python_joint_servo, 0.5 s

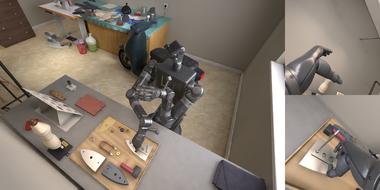R joints 70 -4 -70 70 29 -78 54, 568 121 42, 0 0 -100, 98 22 0, 29, tips 16 16 107, 16 78 108, 6 43 74, -10 40 67, -22 39 59. L joints 50 -12 -19 132 -2 -63 77, 462 3 508, 53 -83 16, -69 -54 -49, 96, tips 15 12 123, 21 -106 124, 4 -106 125, -13 -107 122, -28 -104 102. Torso joints 247. Base. Camera 889 399 1088, -51 -44 -74, -67 74 3
right.servo_j([1.220, -0.062, -1.215, 1.227, 0.509, -1.362, 0.945])
right.gripper.move(0.029)
right.move_thumb(0.016, 0.016, 0.107)
right.move_index(0.016, 0.078, 0.108)
right.move_middle(0.006, 0.043, 0.074)
right.move_ring(-0.010, 0.040, 0.067)
right.move_little(-0.022, 0.039, 0.059)
left.servo_j([0.874, -0.212, -0.332, 2.296, -0.040, -1.102, 1.345])
left.gripper.move(0.096)
left.move_thumb(0.015, 0.012, 0.123)
left.move_index(0.021, -0.106, 0.124)
left.move_middle(0.004, -0.106, 0.125)
left.move_ring(-0.013, -0.107, 0.122)
left.move_little(-0.028, -0.104, 0.102)
torso.move(0.247)
base.move(0.000, 0.000, 0.000)

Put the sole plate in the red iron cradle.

right.servo_j([1.230, -0.052, -1.276, 1.212, 0.535, -1.315, 0.977])
right.move_thumb(0.016, 0.017, 0.107)
right.move_index(0.016, 0.077, 0.108)
right.move_little(-0.021, 0.039, 0.059)
left.servo_j([0.878, -0.213, -0.331, 2.295, -0.040, -1.104, 1.345])
torso.move(0.246)
